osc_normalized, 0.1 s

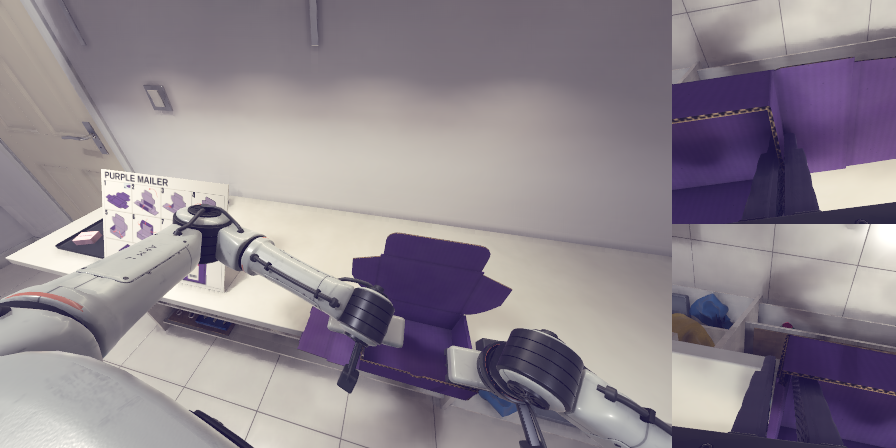R 412 -122 27, 30 -2 -95, -20 98 -8, 19. L 416 93 22, 38 8 -92, -20 98 0, 3. Base. Head 26 38. Camera 147 38 551, 71 35 -62, 44 -90 0

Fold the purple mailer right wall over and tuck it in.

[0.000, 0.000, 0.000, 0.000, 0.000, 0.000, 0.76, 0.000, 0.000, 0.000, 0.000, 0.000, 0.000, 0.92, 0.000, 0.000, 0.000, 0.000, 0.000]
